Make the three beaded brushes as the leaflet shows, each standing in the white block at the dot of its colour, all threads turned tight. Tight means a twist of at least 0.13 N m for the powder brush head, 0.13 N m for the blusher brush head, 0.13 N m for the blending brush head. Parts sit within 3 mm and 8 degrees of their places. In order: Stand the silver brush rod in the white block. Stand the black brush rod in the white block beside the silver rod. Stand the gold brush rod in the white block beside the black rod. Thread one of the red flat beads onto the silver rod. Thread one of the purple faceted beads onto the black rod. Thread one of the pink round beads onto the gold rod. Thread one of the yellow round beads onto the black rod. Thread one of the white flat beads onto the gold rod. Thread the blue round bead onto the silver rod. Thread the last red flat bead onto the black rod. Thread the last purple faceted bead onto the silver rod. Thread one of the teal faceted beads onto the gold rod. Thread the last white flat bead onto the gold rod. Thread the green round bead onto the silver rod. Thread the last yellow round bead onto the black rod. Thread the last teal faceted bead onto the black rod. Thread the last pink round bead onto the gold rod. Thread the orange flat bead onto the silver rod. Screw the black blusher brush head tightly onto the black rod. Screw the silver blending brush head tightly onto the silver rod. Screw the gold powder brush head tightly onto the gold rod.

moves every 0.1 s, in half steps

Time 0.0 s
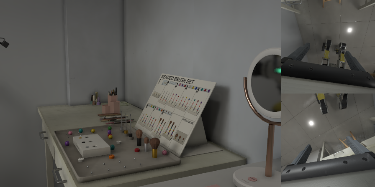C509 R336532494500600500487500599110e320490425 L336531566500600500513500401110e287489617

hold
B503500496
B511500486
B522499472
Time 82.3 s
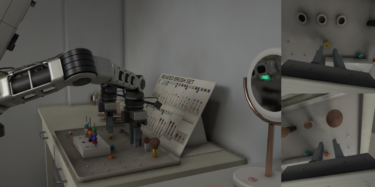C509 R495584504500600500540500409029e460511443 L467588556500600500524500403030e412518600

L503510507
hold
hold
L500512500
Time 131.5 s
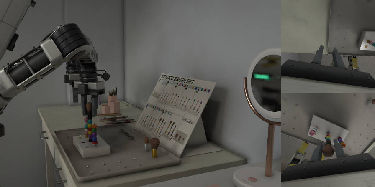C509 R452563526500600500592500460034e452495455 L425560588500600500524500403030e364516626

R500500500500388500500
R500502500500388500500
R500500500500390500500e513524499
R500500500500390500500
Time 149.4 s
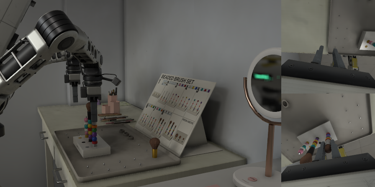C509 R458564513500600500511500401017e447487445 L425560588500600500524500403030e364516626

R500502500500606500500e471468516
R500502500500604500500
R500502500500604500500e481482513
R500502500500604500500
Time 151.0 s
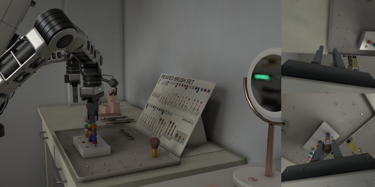C509 R458565513500600500492500400023e447488444 L425560588500600500524500403030e364516626

R503500500500388500500
R500500500500388500500
R500500500500390500500e516524492
R500500500500390500500
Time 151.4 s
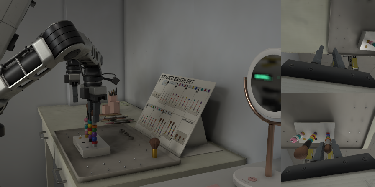C509 R458565512500600500568500427023e452495442 L425560588500600500524500403030e364516626

R500500500500388500500
R500500500500388500500
R500500500500390500500e513522495
R500502500500390500500
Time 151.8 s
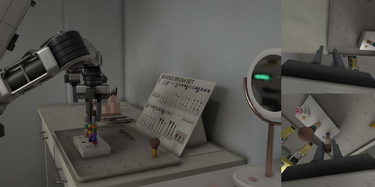C509 R458565512500600500600500501023e456500441 L425560588500600500524500403030e364516626

R500502500500388500500
R500500500500388500500e510522497
R500500500500390500500
R500500500500390500500
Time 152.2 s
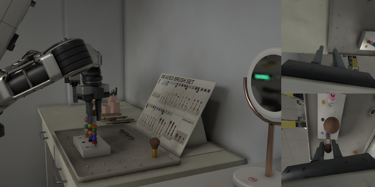C509 R458565512500600500574500567023e458505440 L425561588500600500524500403030e364516626

R499500502500388500500e509520501
R500500500500388500500
R500500500500390500500
R500502500499390502500e506516502
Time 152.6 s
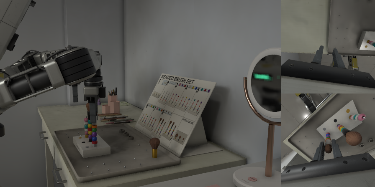C509 R458565512500600500500500600023e460510440 L425560588500600500524500403030e364516626

R499500502500388500500
R500500500500388500500
R501500498500388500500
R500500500500390500500
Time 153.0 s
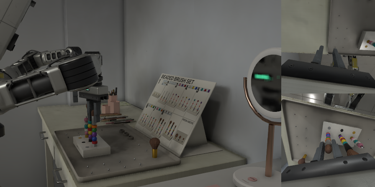C509 R458565512500600500426500568023e461515440 L425560588500600500524500403030e364516626

R499500502500398500500e503510502
R500500500498434499500
hold
hold
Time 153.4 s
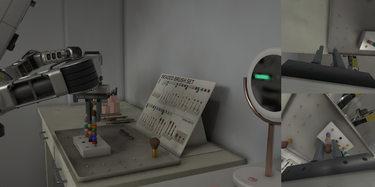C509 R458565512500600500401500514023e462516441 L425560588500600500524500403030e364516626

hold
R500500500500546500477
R500500500500592500500
R500500500500610500500
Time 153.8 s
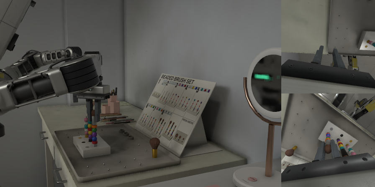C509 R458565512500600500411500546017e461515441 L425560588500600500524500403030e364516626

R500500500500610500500e494480498
R500500500500610500500
R500500500501612498500
R500500500501612498500e491478499
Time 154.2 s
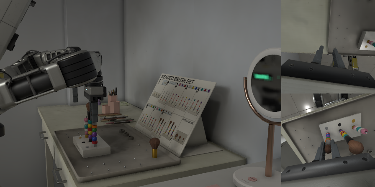C509 R458565512500600500473500596017e460511440 L425560588500600500524500403030e364516626

R502500501500612500500
R502500501500610500500
R500500500500610500500e491478499
R500500500501612498500
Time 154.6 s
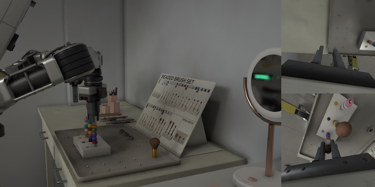C509 R458565513500600500553500585017e458507440 L425560588500600500524500403030e364516626

R500500500500612500500
R500500500500610500500e489474502
R500500500500610500500
R500500500500612500500
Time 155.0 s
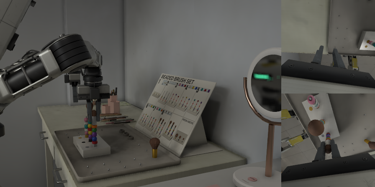C509 R458565513500600500598500519017e456501441 L425560588500600500524500403030e364516626

R500500500500612500500
R500500500500610500500e482470505
R500500500500610500500
R500500500500612500500
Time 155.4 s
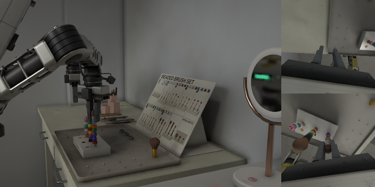C509 R458565513500600500580500440017e453496442 L425560588500600500524500403030e364516626

R500500500500612500500
R500500500500610500500e479468512
R500500500500610500500
R500500500500610500500
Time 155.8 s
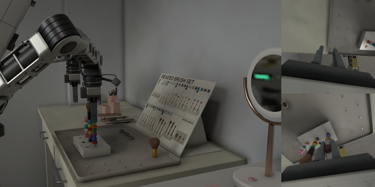C509 R458565513500600500510500400017e449490444 L425560588500600500524500403030e364516626

R500500500499610502500
R500500500499612502500
R500500500500612500500e469466520
R500500500500610500500
